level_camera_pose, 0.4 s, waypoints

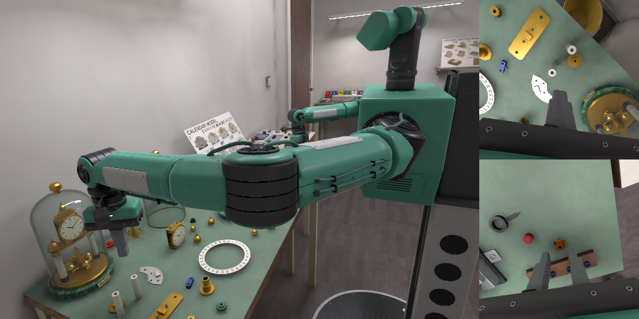R 280 493 1350, 10 99 -7, 58 -1 81, 27. L -300 402 545, 0 100 0, -100 0 -9, 0. Base. Camera 1383, -2 34 94, 100 7 0
R570623588510599493558499581027 L425601386500600500400500491000 B500500500

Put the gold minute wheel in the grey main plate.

L423599384500600500400500491026
